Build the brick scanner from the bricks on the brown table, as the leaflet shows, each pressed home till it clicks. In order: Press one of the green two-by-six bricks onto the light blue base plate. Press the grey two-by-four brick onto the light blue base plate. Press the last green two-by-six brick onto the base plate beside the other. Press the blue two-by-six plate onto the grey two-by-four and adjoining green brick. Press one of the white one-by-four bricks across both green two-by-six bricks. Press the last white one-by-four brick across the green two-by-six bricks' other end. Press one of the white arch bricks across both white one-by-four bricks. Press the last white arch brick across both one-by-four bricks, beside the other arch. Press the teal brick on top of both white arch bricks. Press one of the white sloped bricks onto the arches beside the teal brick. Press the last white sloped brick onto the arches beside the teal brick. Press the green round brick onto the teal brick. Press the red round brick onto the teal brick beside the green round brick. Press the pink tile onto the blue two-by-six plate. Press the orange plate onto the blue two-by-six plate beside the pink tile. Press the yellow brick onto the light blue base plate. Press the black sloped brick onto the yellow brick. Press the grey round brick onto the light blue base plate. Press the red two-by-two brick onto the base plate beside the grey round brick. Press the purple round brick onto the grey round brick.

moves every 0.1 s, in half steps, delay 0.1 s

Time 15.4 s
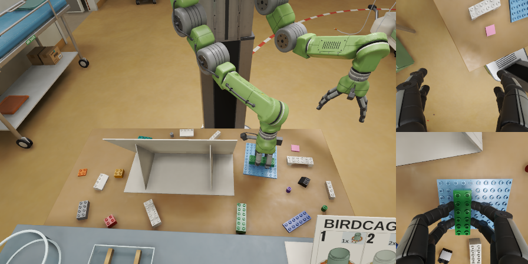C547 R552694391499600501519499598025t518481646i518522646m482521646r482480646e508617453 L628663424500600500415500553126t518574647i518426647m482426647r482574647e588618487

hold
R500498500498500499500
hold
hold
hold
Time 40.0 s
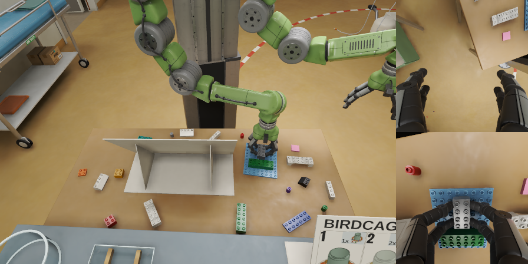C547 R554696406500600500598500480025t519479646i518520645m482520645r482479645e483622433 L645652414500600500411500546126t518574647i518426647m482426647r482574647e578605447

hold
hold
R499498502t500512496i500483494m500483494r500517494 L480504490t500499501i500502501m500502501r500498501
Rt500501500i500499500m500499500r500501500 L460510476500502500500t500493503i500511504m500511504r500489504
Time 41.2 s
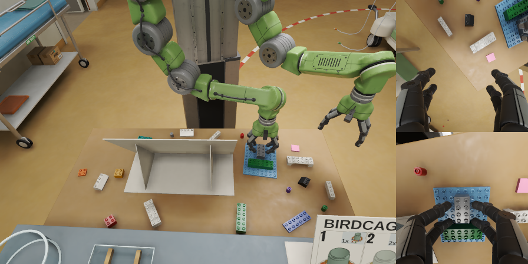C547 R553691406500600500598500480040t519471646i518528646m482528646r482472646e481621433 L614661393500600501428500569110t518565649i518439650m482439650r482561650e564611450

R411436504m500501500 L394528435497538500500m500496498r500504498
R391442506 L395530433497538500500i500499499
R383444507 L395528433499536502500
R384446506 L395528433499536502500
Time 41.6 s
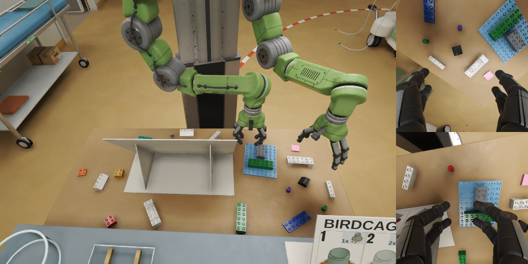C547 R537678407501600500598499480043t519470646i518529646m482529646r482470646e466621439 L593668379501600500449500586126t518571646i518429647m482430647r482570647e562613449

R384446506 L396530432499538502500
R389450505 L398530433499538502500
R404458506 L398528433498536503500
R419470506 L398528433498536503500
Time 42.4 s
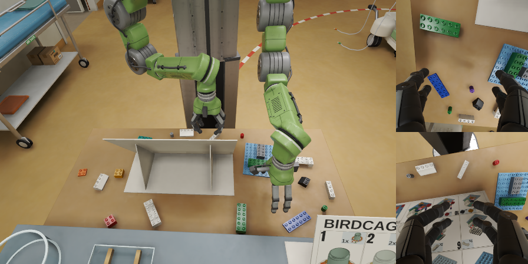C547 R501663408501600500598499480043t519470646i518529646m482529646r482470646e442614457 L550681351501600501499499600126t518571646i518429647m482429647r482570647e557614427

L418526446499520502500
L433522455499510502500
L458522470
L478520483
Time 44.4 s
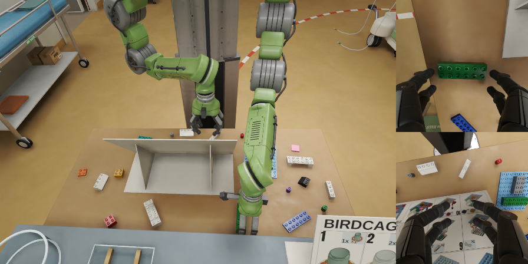C547 R500663408500600500598500480043t519470646i518529646m482529646r482470646e442614457 L530696337500600500515500599101t518558647i518441647m482441647r482559647e548608408

Lt500496500i500512500m500511500r500489500
Lt500499500i500499500m500511500r500489500
Lt500506500i500498500m500512500r500489500
Lm500512500r500488500
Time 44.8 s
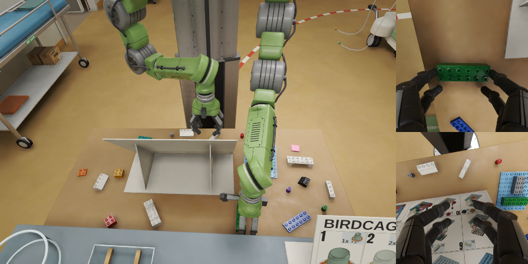C547 R500663408500600500598500480043t519470646i518529646m482529646r482470646e442614457 L530698337500600500515500599094t518557647i518446647m482455647r482545647e547608407

Lt500494500i500507500m500505499r500495499
Lt500478500i500524499m500517497r500482497
Lt500492500i500501500m500502500r500498500
Lt500491500i500508500m500505500r500496500
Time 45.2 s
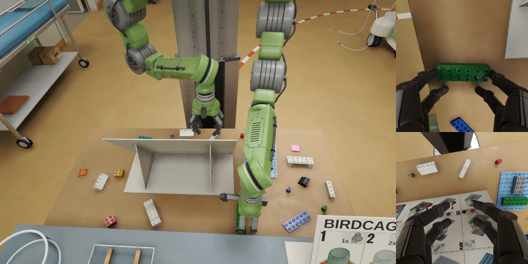C547 R500663408500600500598500480043t519470646i518529646m482529646r482470646e442614457 L530698337500600500515500599090t518555646i518448647m482469645r482531645e547608407

Lt500482500i500524499m500514497r500486497
L500496503t500473498i500540495m500528491r500472491
L502480507t500471498i500544493m500527490r500472490
L506466512500506500500t500467496i500548490m500520492r500480492
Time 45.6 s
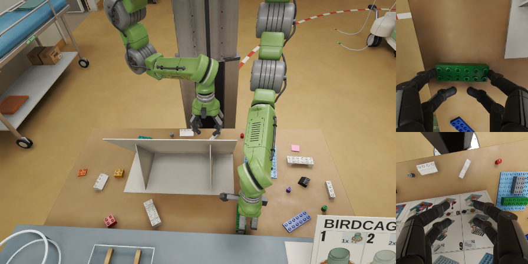C547 R500663408500600500598500480043t519470646i518529646m482529646r482470646e442614457 L530697337500600500515500599089t518552646i518447646m482488641r482512641e548608408

L511464521500528500500m500509497r500492497
L514472531500552500500i500546491m500506499r500494499
L517480536500572500500
L518486539500582500500
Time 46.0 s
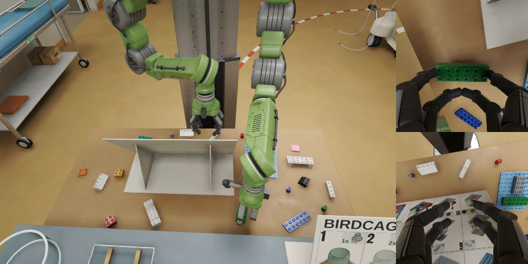C547 R500663408500600500598500480043t519470646i518529646m482529646r482470646e442614457 L532691342500600500540500592089t518552646i518447646m482494639r482506639e550611414

L518490539500588500500
L518490539500590500500m500507496r500493496
L518492539501588498500
L516494541501588498500
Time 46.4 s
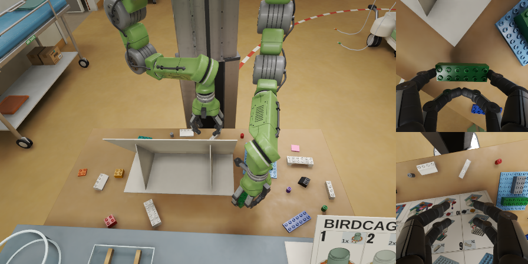C547 R500663408500600500598500480043t519470646i518529646m482529646r482470646e442614457 L536688350499600499586501551089t518552646i518447646m482494640r482506640e552614424

L518494542501590498500
L520492546500586500500
L528490565500564500500
L538490585500540500500
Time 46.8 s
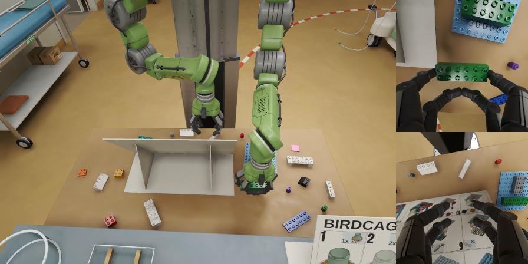C547 R500663408500600500598500480043t519470646i518529646m482529646r482470646e442614457 L539687359500600500600500492089t518552646i518447646m482494639r482506639e555615433

L541494590501520498500
L534500580
L524512554
L512520530
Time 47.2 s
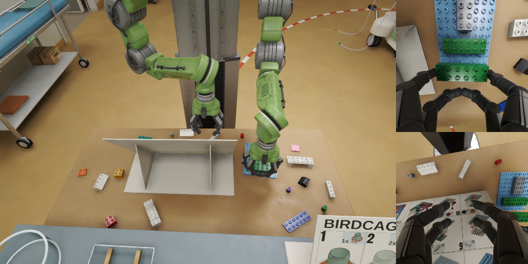C547 R500663408500600500598500480043t519470646i518529646m482529646r482470646e442614457 L547686376500600500598500479089t518552646i518447646m482494639r482506639e559616450

L504516511
L500506503
hold
hold
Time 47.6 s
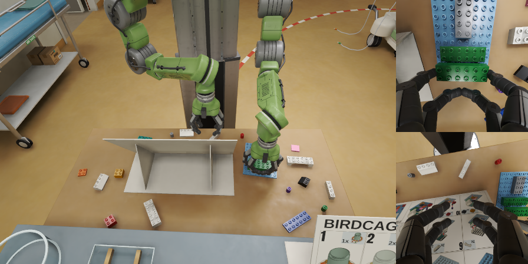C547 R500663408500600500598500480043t519470646i518529646m482529646r482470646e442614457 L548689378500600500598500479089t518552646i518447646m482494639r482506639e559617454

hold
hold
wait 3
L500500500
hold
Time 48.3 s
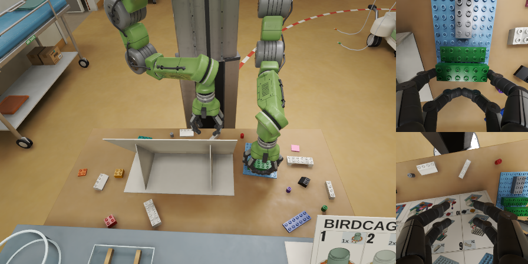C547 R500663408500600500598500480043t519470646i518529646m482529646r482470646e442614457 L548689378500600500598500479089t518552646i518447646m482494639r482506639e559617454

L500500500
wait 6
L501502498
L501506498502500501500
L503510500
L502514501
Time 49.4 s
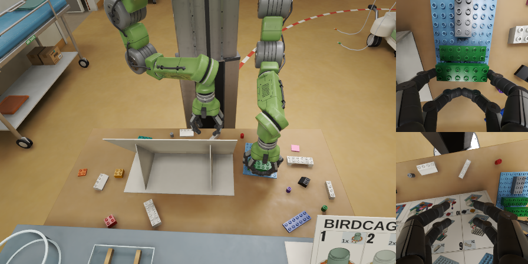C547 R500663408500600500598500480043t519470646i518529646m482529646r482470646e442614457 L548690378500600500598500479089t518552646i518447646m482494639r482506639e559617453

Re500502500 L500516500e500488497
L499516502e500490497
L500512503e500496500
L502510504e500504503
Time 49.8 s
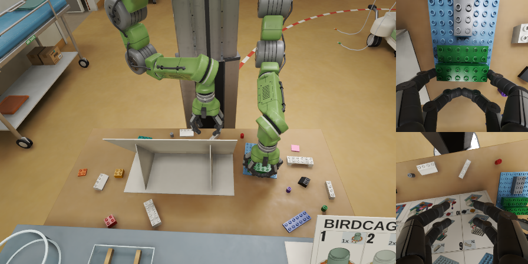C547 R500663408500600500598500480043t519470646i518529646m482529646r482470646e442614457 L548693378500600501598500479089t518552646i518447646m482494639r482506639e559616452

L500506503e500502503
L499506504e500502503
L500504503e500500503
Le500500503
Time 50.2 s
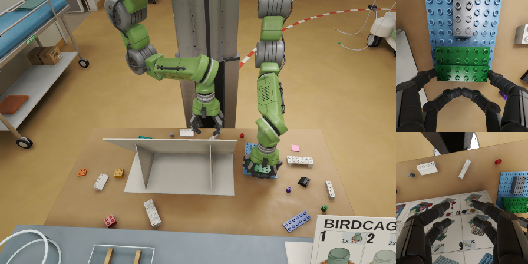C547 R500663408500600500598500480043t519470646i518529646m482529646r482470646e442614457 L548695378500600501598500479089t518552646i518447646m482494639r482506639e559616452

L503502502
hold
L499502502
L496500502
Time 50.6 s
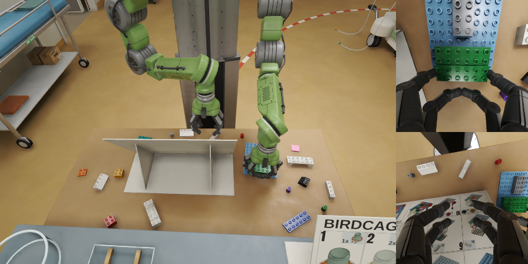C547 R500663408500600500598500480043t519470646i518529646m482529646r482470646e442614457 L548695379500600501598501479089t518552646i518447646m482494639r482506639e559616452

hold
L502502501
L502504501
L502504501
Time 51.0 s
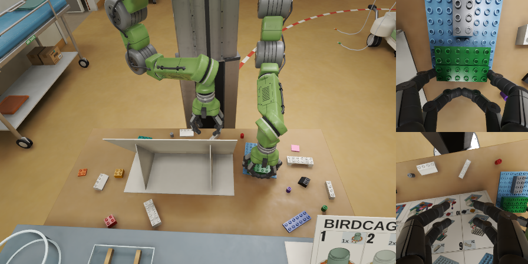C547 R500663408500600500598500480043t519470646i518529646m482529646r482470646e442614457 L548696379500600501598501479089t518552646i518447646m482494639r482506639e559616452

L502506501
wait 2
L502512501
L502516501
L502524501
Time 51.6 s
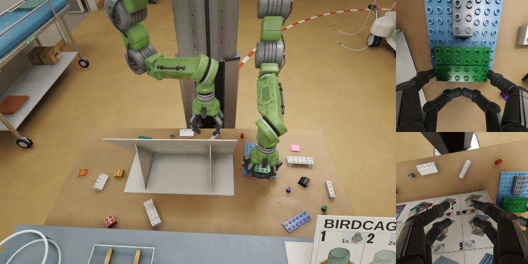C547 R500663408500600500598500480043t519470646i518529646m482529646r482470646e442614457 L548696378500600501598501479089t518552646i518447646m482494639r482506639e559616452

L502530501t500467496
hold
L502524504
L502512504
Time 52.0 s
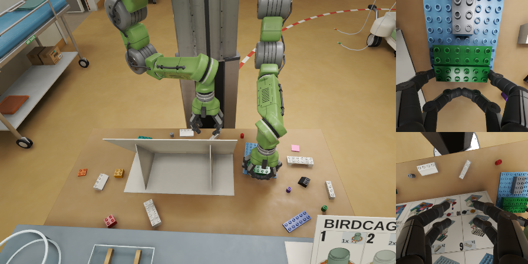C547 R500663409500600500598500480043t519470646i518529646m482529646r482470646e442614457 L548697378500600501598500479089t519552646i518447645m482494639r482506639e559617451

L502500504
L502500504
L502500504497498500500
hold
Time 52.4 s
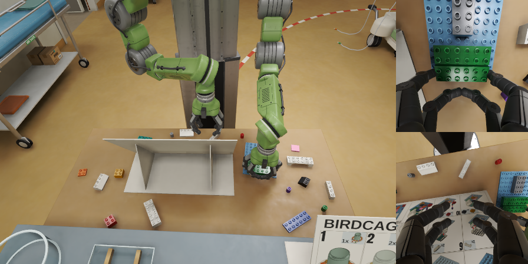C547 R500663408500600500598500480043t519470646i518529646m482529646r482470646e442614457 L548696378500600502598500479089t519552646i518447645m482494639r482506639e559617452

hold
Lt500475498i500536497m500505498r500495498
L500500500t500491500i500512500m500502499r500498499
Lt500501500i500499500m500499500r500501500
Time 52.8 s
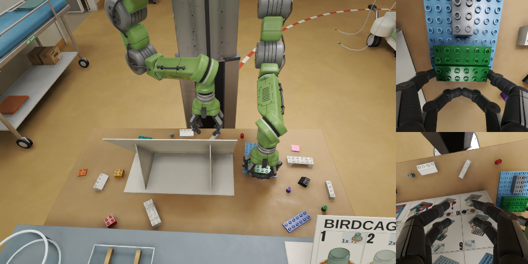C547 R500663408500600500598500480043t519470646i518529646m482529646r482470646e442614457 L548696379500600501598500480090t519552646i518446645m482494640r482506640e559617452

Lt500501500m500499500r500501500
L500498500t500502500i500499500m500498500r500502500
Lt500502500i500499500m500498500r500502500
Lt500505500i500496500m500491502r500509502
Lt500508500i500491501m500476505r500524505
Lt500510501i500487501m500464506r500536506
Lt500511501i500486501m500458504r500541504
